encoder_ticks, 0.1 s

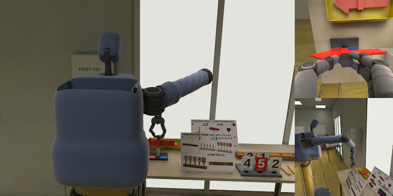R joints 101 41 -123 106 -63 1 -112, 731 -270 201, 0 0 -100, -10 -99 0, 30, tips 0 -25 175, 15 27 177, -15 28 178. Torso joints 841. Base. Camera -1218 -273 1040, 97 5 -25, 5 -100 1
3200,2517,650,3252,1326,2059,777,30,0,-25,175,15,27,177,-15,28,178,841,0,0,2048

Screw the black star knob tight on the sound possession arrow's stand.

3184,2523,674,3249,1308,2053,1044,15,0,-15,172,15,17,175,-15,16,175,842,0,0,2048
